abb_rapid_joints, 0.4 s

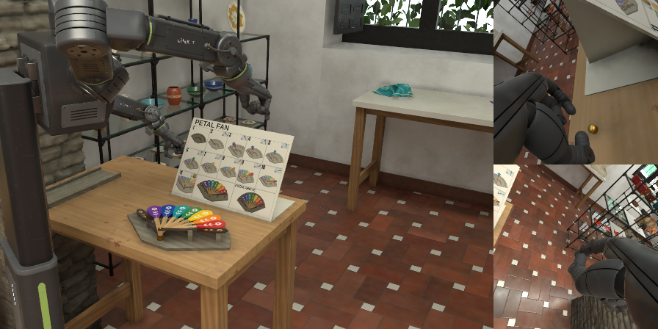R joints 45 131 -49 128 111 -39 6, 336 -450 1299, 0 0 -100, 100 0 0, 0, tips 27 66 79, 24 93 102, 4 34 54, -8 31 50, -19 32 46. L joints 34 51 -56 70 -94 35 144, 536 328 923, -1 0 -100, -82 58 1, 13, tips 14 -21 91, 14 -57 91, 5 -36 62, -8 -33 56, -18 -33 50. Torso joints 929. Base. Camera -358 -1390 1639, 55 76 -36, 81 -58 2
T_ROB_R: MoveAbsJ [45.1,131.5,-49.3,127.9,111.3,-39.3,5.6], vmax, fine, tool0;
T_ROB_R: g_MoveTo 0.0;
T_ROB_R: Set_thumb [27.3,65.7,79.4];
T_ROB_R: Set_index [23.7,92.7,101.7];
T_ROB_R: Set_middle [4.3,33.9,53.7];
T_ROB_R: Set_ring [-8.5,31.2,49.5];
T_ROB_R: Set_little [-18.7,31.8,45.5];
T_ROB_L: MoveAbsJ [34.2,51.3,-56.2,70.4,-94.1,34.8,144.3], vmax, fine, tool0;
T_ROB_L: g_MoveTo 13.2;
T_ROB_L: Set_thumb [14.0,-21.1,90.9];
T_ROB_L: Set_index [14.4,-57.2,91.0];
T_ROB_L: Set_middle [5.1,-36.5,62.1];
T_ROB_L: Set_ring [-8.3,-33.4,55.7];
T_ROB_L: Set_little [-18.1,-33.1,50.4];
Set_torso [929.1];
Set_base [0.0,0.0,0.0];

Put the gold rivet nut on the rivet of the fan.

T_ROB_R: MoveAbsJ [45.2,131.5,-49.4,127.9,111.4,-39.3,5.6], vmax, fine, tool0;
T_ROB_R: Set_thumb [28.0,65.1,79.6];
T_ROB_R: Set_index [23.8,92.5,101.8];
T_ROB_R: Set_middle [4.3,33.8,54.1];
T_ROB_R: Set_ring [-8.5,30.7,50.0];
T_ROB_R: Set_little [-18.5,31.8,45.4];
T_ROB_L: MoveAbsJ [35.3,42.2,-57.8,57.3,-104.8,26.8,159.4], vmax, fine, tool0;
T_ROB_L: g_MoveTo 13.3;
T_ROB_L: Set_thumb [14.8,-21.1,90.2];
T_ROB_L: Set_index [14.4,-57.3,91.0];
T_ROB_L: Set_middle [5.1,-36.5,62.0];
T_ROB_L: Set_ring [-8.3,-33.3,55.7];
T_ROB_L: Set_little [-17.7,-33.1,49.8];
